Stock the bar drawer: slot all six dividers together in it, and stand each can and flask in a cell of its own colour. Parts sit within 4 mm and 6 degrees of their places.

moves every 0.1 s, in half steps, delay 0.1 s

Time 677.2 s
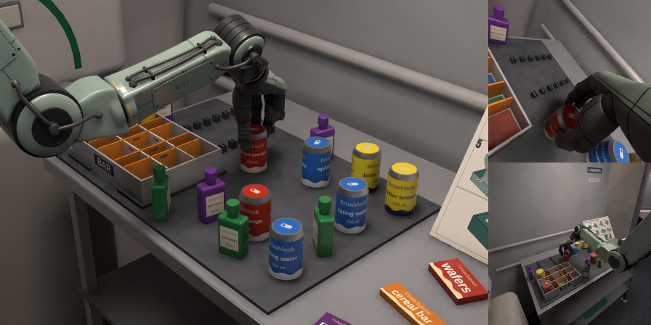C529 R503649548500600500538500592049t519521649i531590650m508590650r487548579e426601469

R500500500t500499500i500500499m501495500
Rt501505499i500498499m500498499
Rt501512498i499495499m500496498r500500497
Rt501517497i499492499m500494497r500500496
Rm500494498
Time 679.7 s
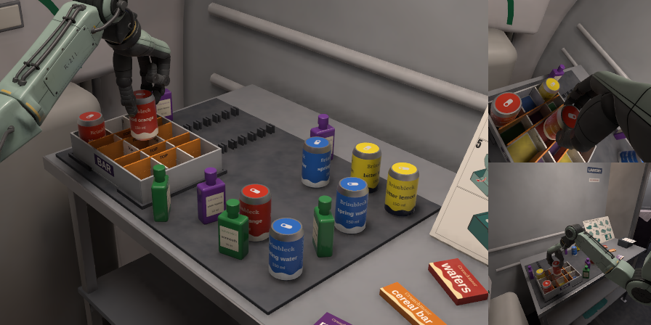C529 R449633553500600500541500591045t520523649i531588650m508587650r487552568e398610457

R501512498502500504500
R501520498502500504500
R500528500
R500538500
R498544499
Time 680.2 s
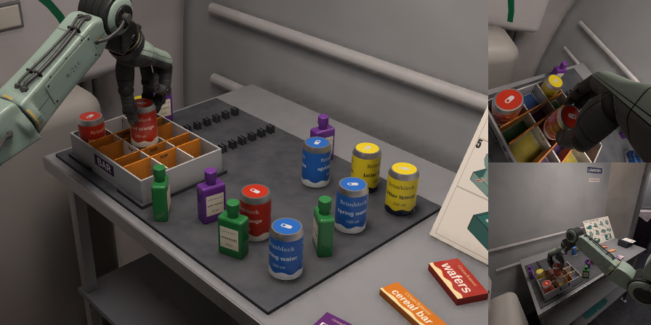C529 R449640553497600500541501591045t520523649i531588650m508587650r487552568e398610455

R500540500
R500534500t500512498i500494499m500495499
R500524500t500504500i500498500m500498500
R498514499t500499500i500501500m500501500
hold
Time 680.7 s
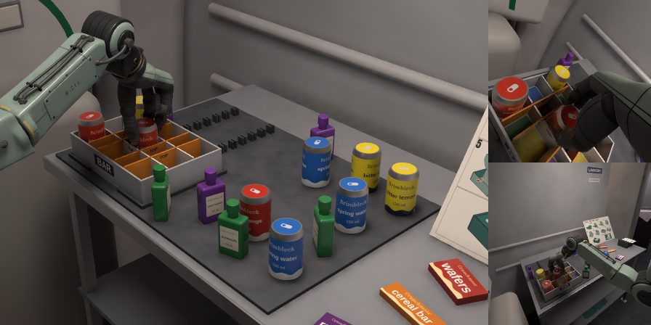C529 R449648553498600501541500591047t519522649i531589650m508588650r487552568e396610453

Rt500499500i500501500m500501500
R500502500i500501500m500501500
Rt500497500i500503500m500503500
Rt500494500i500506500m500507500r500498503
Rt500496500r500499506
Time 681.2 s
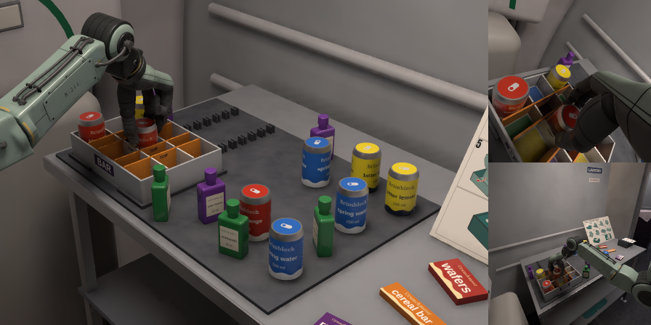C529 R449648553498600501541500591055t519519649i531593650m508592650r487551568e396610453

Rr500499506
R500494500m500501500r500499507
R500472500r500499505
R503448500r500498505
R511432498
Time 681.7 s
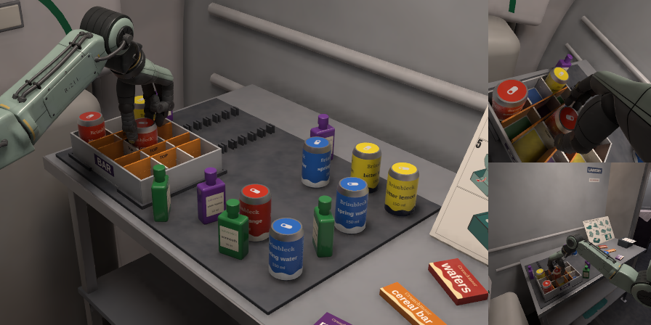C529 R449644553498600501541500591060t519516649i531596650m508596650r487549577e396610454

R525430494
R548450489498502499500
R572476484498504499500
R590494480500506500500
R597504478500506500500
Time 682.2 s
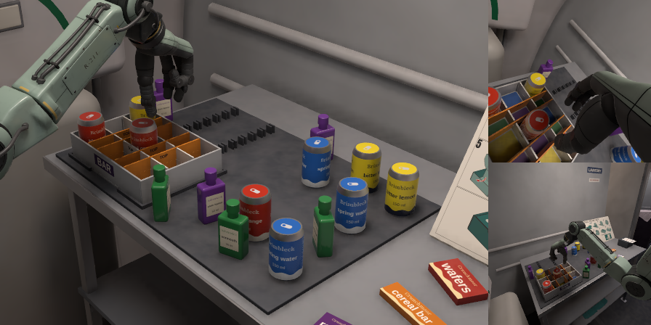C529 R462631550498600501543500590060t519516649i531596650m508596650r487548580e403609460

R598508476498506499500
R600506478
R597506478500504497500
R598506476500506497500
R598508476500506497500
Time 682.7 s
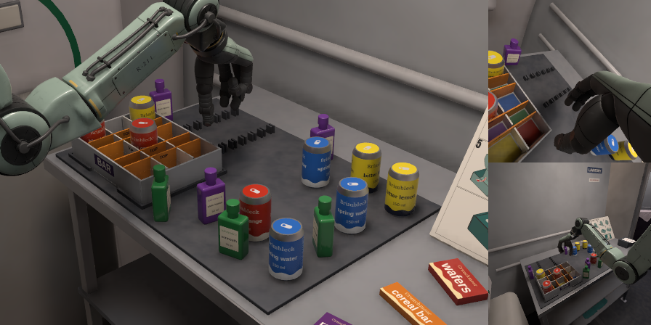C529 R489633544498600500547501588060t519516649i531596650m508596650r487548580e415606465

R600506478500506497500
R597506478498506499500
R597506478500506497500
R597508478500506497500
R593506477
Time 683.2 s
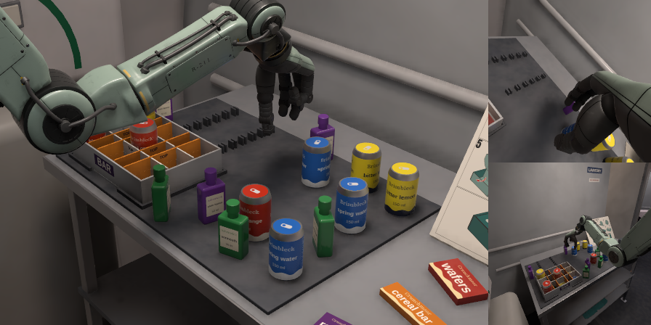C529 R517635538499600500552501586060t519516649i531596650m508596650r487548580e431599468

R576504482501504498500
R554502488
R526500495500502497500
hold
hold
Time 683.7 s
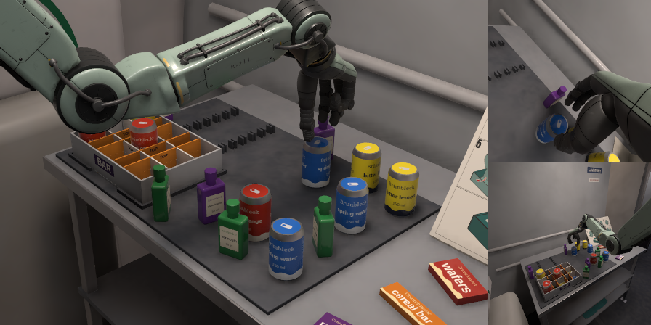C529 R532636534500600500554500584060t519516649i531596650m508596650r487548580e444592469

hold
hold
R500502500
R500502500
hold
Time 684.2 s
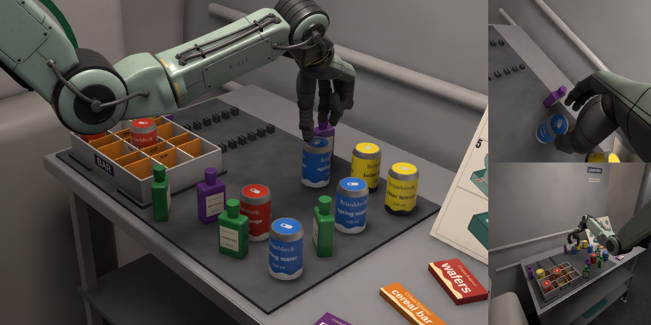C529 R532637534500600500554500584060t519516649i531596650m508596650r487548580e443592469

hold
R500518500
R500536500
R500548500
R500550500t500502500i500498500m500498500
R498540499t500505500i500495500m500495500
